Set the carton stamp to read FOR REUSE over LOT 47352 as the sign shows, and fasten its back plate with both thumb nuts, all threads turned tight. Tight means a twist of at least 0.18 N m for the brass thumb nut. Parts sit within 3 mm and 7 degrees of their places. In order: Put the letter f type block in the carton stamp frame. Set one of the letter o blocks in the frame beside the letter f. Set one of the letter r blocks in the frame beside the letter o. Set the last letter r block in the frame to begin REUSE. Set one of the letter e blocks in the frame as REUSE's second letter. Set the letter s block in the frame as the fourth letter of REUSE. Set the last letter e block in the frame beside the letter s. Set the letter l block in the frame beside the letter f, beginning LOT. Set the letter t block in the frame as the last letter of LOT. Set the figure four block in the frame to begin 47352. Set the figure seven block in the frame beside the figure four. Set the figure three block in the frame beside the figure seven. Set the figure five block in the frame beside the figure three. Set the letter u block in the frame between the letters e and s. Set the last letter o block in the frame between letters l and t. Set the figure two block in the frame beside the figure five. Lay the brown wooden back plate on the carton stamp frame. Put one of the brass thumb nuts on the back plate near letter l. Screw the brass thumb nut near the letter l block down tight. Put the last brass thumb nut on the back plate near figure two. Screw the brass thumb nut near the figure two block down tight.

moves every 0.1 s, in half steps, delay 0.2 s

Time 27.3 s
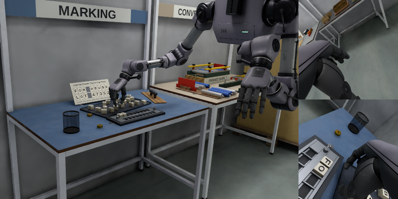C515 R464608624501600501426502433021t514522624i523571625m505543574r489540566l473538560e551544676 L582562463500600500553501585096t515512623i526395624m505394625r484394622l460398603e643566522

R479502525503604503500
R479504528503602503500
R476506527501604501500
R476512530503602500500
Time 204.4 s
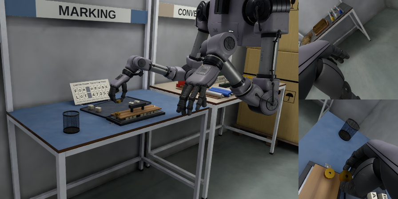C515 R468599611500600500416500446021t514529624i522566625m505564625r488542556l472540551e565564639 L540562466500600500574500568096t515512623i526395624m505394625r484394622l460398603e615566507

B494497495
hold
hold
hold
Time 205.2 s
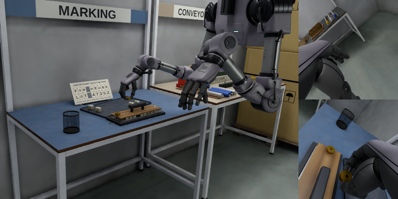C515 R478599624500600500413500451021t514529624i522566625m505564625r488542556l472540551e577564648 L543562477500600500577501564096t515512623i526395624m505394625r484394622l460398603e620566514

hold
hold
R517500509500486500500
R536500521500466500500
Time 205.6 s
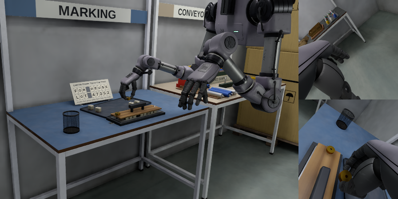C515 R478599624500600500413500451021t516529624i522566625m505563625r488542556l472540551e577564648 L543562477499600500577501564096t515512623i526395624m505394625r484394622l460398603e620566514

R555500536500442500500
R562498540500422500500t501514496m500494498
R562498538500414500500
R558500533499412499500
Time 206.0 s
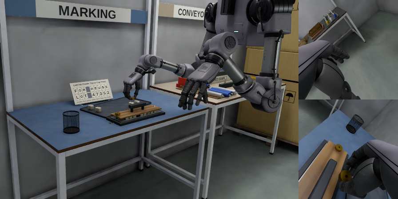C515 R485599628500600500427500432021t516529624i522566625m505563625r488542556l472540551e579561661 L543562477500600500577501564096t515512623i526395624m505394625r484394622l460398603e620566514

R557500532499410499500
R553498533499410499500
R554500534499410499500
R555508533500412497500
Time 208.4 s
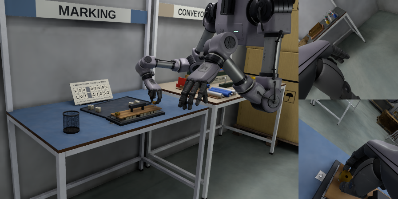C515 R516610647500600500570500429021t514528624i522566626m505564625r488543556l472540551e575554674 L543562477499600500577501564096t515512623i526395624m505394625r484394622l460398603e620566514

R500510500
R500508500t502512497i500493498m500495498
Rt502514497m500494498
R500502500i499492498
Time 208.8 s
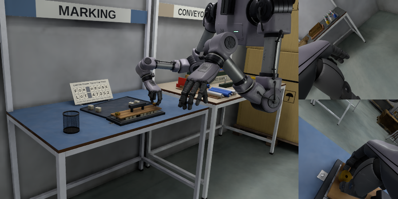C515 R517612647500600500570500429021t515529624i522566626m505564625r488543556l472540551e575554673 L543562477499600500577501564096t515512623i526395624m505394625r484394622l460398603e620566514

Rt502514496
hold
hold
R500500500500504500500t502517495i499491497m500493497
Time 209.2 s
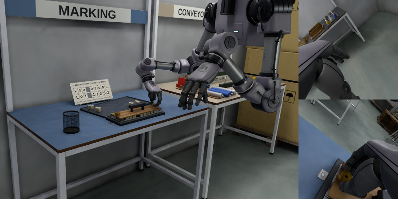C515 R516612647500600500570500429021t515529624i522566626m505564625r488543556l472540551e575554673 L543562477499600500577501564096t515512623i526395624m505394625r484394622l460398603e620566514

R500500500500532500500t502520494i499490497m500492497
R503500500500564500500
R504500502499592501500
R503502500499606501500m500492497
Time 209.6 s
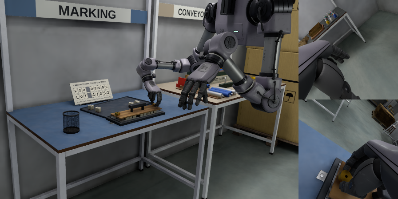C515 R516613647500600501558500418020t514529624i522565625m505563625r488543556l472540551e576553675 L543562476499600500577501564096t515512623i526395624m505394625r484394622l460398603e620566514

R503500500499614501500
R503500500499612501500
R504500499499604501500
R503500497499594501500
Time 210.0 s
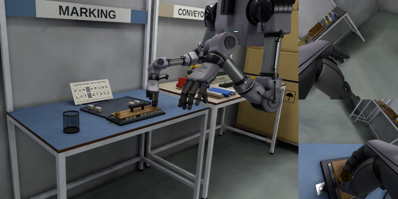C515 R517613648501600501484501401020t514529624i522565625m505563625r488543556l472540551e589542692 L543562477499600500577501564096t515512623i526395624m505394625r484394622l460398603e620566514

R503500497500594503500
R503500497501594501500t505520494i499490497
R502500496501602501500
R502500496501608501500
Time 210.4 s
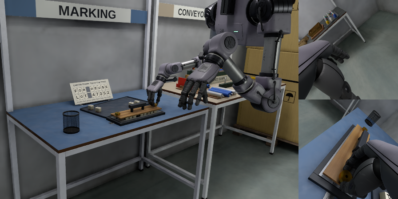C515 R517613647500600500425500434020t513529624i522565625m505563625r488543556l472540551e605541691 L543562477499600500577501564096t515512623i526395624m505394625r484394622l460398603e620566514

R502500496501612501500
R499500496501616501500
R499500496501616501500
R499500496501616499500
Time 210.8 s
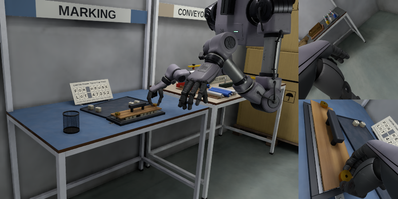C515 R517613647500600499400500507020t515530624i522566625m505563625r488543556l472540551e620554666 L543562477499600500577501564096t515512623i526395624m505394625r484394622l460398603e620566514

R499500496501616499500
R497500497501618499500
R497500497503616500500
R496500498501614499500t502514496i499491498m500494498
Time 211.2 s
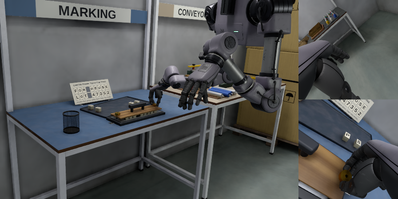C515 R517613647500600499439501579020t515530624i522566625m505563625r488543556l472540551e615562638 L543562477499600499577501564096t515512623i526395624m505394625r484394622l460398603e620566514

R496500498501602499500t501505499i500497499m500498499
R496500498501578499500t500499500i500501500m500501500
R499500499501518499500
R500500497501454499500i500501500m500501500
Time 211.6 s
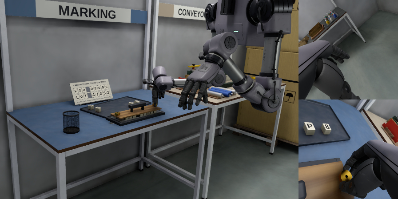C515 R516613647499600500511500599022t514529624i522566625m505564625r488543556l472540551e597566628 L543562477499600500577501564096t515512623i526395624m505394625r484394622l460398603e620566514

R504502499499412499500t501500500i500501500
R504502499499394499500t500497500i500503500m500503500
R500500500500386500500t500495500i500505500m500506500r500499503l500499502
R501498499501384501500m500507500r500497506l500498505
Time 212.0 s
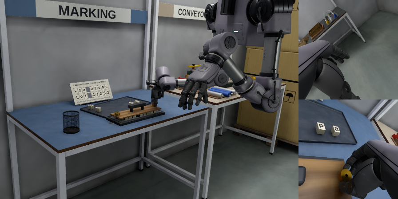C515 R517613647501600499475501597025t515528624i522569626m505566626r488543556l472540551e602565629 L543562477500600500577501564096t515512623i526395624m505394625r484394622l460398603e620566514

R503498500500384503500i500502500r500497507l501498505
R501498501499386501500i500498500m500500499r500498506l500499505
R500498503499386501500m500498500r500500504l500500504
R500498503499386501500
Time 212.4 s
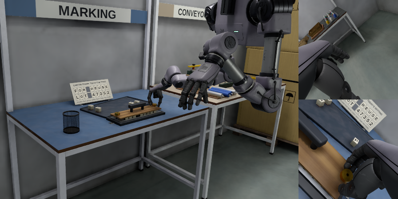C515 R517613647501600500411500546035t515523624i523573626m505573626r489540562l473538556e618561643 L543562477500600500577501564096t515512623i526395624m505394625r484394622l460398603e620566514

R501500501499386501500
R501498501497388500500r500500501
R499498501499396499500
R499498501499404499500
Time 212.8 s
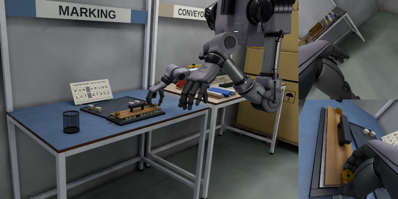C515 R517613647500600501406500465033t515523624i523571626m505571626r489540565l473538559e618551673 L543562477500600500577501564096t515512623i526395624m505394625r484394622l460398603e620566514

R500500500499408499500
R499500501499408499500
R497500503499400499500
R497498503499392499500t500501500i500498500m500498500
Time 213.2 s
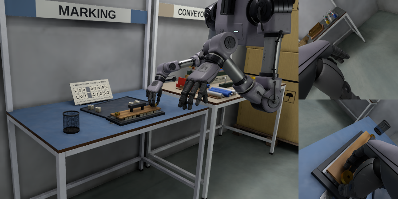C515 R517613647499600501452501413033t515523624i523571626m505571626r489540566l473538559e602540693 L543562477499600500577501564096t515512623i526395624m505394625r484394622l460398603e620566514

R497498500499386499500t501504499i500497499m500497499
R499498499500386497500t500501500i500498500m500498500
R499498499500396497500t500504500i500495500m500496500
R499498499500414497500m500495500
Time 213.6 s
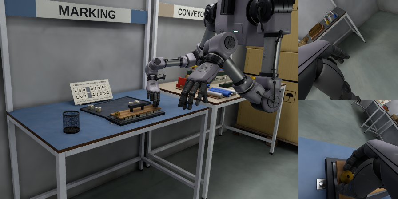C515 R517613648498600500527501404029t515525624i522569625m505569625r489540566l473538559e586545689 L543562477499600500577501564096t515512623i526395624m505394625r484394622l460398603e620566514

R500498500502448496500t500504500i499494500m500495500
Rt500501500i500499500m500499500
Rt500508498i500497499m500497499r500500499l500500499
Rt501516496i500494498m500494497r500500497l500500497
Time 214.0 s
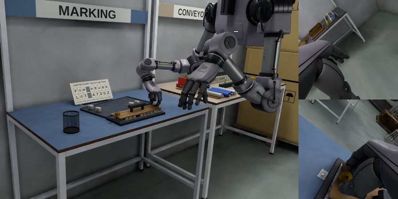C515 R516613647499600499570500429024t515526625i522564626m505564626r489540566l473538559e575554674 L543562477499600499577501564096t515512623i526395624m505394625r484394622l460398603e620566514

R500500500500504500500t502521494i499491497m500491496
R501500499500532500500t502519494r500500497l500500498
R501498499500564500500t502520494i499490497m500490496r500500497l500500498
R503498500500592500500l500500498
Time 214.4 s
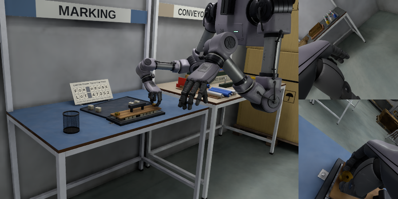C515 R516613647500600500568500426021t515528624i522563625m505564625r489540563l473538556e575554673 L543562477499600500577501564096t515512623i526395624m505394625r484394622l460398603e620566514

R501500501500608500500r500500497l500500498
R501500501499612501500l500501498
R503500500499610501500r500501497l500501498
R503498500499604501500
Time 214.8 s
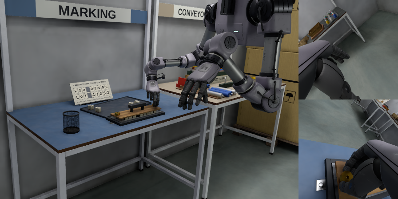C515 R517613647501600501506501400020t515529624i522563625m505564625r489540560l473538554e585545688 L543562477499600500577501564096t515512623i526395624m505394625r484394622l460398603e620566514

R501500499499596501500r500501498l500501498
R501500499500594503500
R501498499501594501500
R501500499501598501500r500501499l500501499
